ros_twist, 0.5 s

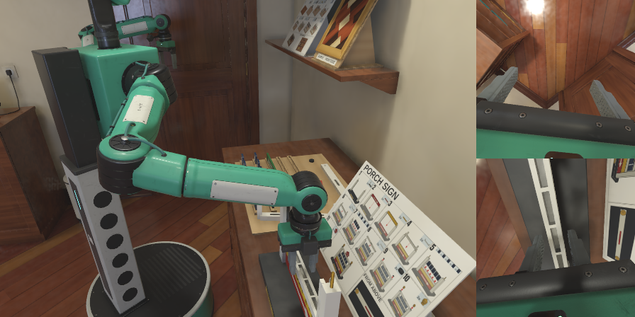R 91 -803 139, -1 0 -100, 82 -57 0, 36. L 477 375 434, 0 0 -100, 0 100 0, 110. Base. Camera -369 -1130 705, 58 68 -44, 74 -67 -5

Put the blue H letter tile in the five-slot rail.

right_twist: {linear: {x: 0.136, y: 0.035, z: 0.076}, angular: {x: 0.00, y: 0.00, z: 0.00}}
right_gripper: {position: 0.028}
left_twist: {linear: {x: 0.000, y: 0.001, z: 0.000}, angular: {x: 0.00, y: 0.00, z: 0.00}}
left_gripper: {position: 0.110}
cmd_vel: {linear: {x: 0.000, y: 0.000}, angular: {z: 0.000}}
